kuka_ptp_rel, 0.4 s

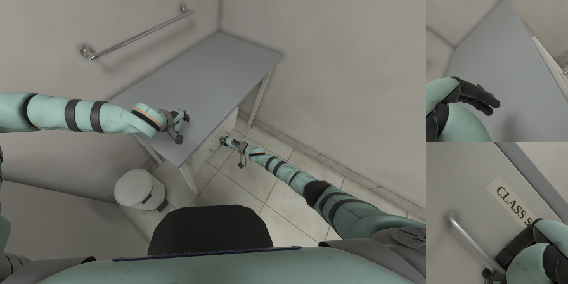R joints 30 26 -45 60 -25 27 42, 523 -76 58, 40 50 -77, 49 59 64, 0, tips 8 36 103, 15 38 102, 4 43 103. L joints 84 59 -87 127 55 -73 103, 463 91 293, 8 -3 -100, -93 36 -9, 70, tips 13 2 104, 18 -81 106, 4 -81 105. Torso joints 233. Base. Head -3 52. Camera 139 -6 732, 50 -3 -86, -5 -100 1

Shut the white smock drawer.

R: PTP_REL {A1 0.72, A2 -0.74, A3 -0.14, A4 -0.85, A5 0.07, A6 -0.27, A7 0.15}
L: PTP_REL {A1 0.00, A2 0.02, A3 0.00, A4 0.07, A5 -0.02, A6 -0.05, A7 0.05}
L: GRIP(70.2)
